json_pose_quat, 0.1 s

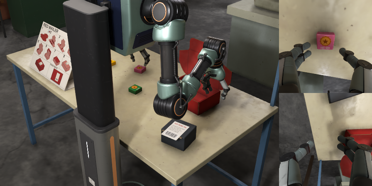R 341 -264 222, 17 0 -99, 0 100 0, 60, tips 0 -39 145, 12 38 146, -12 38 146. L 510 428 69, 16 5 -99, -27 96 0, 72, tips 0 44 145, 12 -45 147, -12 -44 146. Base. Camera -774 -1050 1048, 56 64 -52, 75 -66 -3
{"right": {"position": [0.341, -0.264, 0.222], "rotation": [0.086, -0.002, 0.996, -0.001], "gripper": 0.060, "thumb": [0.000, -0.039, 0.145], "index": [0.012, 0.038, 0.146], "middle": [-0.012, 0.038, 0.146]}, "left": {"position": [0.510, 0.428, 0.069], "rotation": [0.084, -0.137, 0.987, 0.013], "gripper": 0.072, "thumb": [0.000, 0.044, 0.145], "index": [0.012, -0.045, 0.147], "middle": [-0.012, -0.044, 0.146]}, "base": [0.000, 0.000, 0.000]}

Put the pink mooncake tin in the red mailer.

{"right": {"position": [0.342, -0.264, 0.222], "gripper": 0.059, "thumb": [0.000, -0.038, 0.145]}, "left": {"position": [0.511, 0.428, 0.039], "rotation": [0.088, -0.141, 0.986, 0.013], "gripper": 0.059, "thumb": [0.000, 0.042, 0.145], "index": [0.012, -0.033, 0.147], "middle": [-0.012, -0.033, 0.146]}}
